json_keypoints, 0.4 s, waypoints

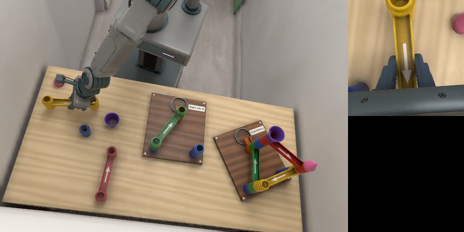R 501 -139 821, 18 -45 -88, -93 -37 0, 25. Base. Camera 818 200 1769, -40 4 -92, -30 94 17
{"arm": {"points": [479.6, -85.7, 925.8, 522.3, -130.9, 820.7, 480.3, -147.6, 820.5]}, "base": [0.0, 0.0, 0.000]}

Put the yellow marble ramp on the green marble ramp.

{"arm": {"points": [474.2, -45.1, 946.6, 528.7, -71.2, 841.4, 504.6, -97.1, 841.3]}}
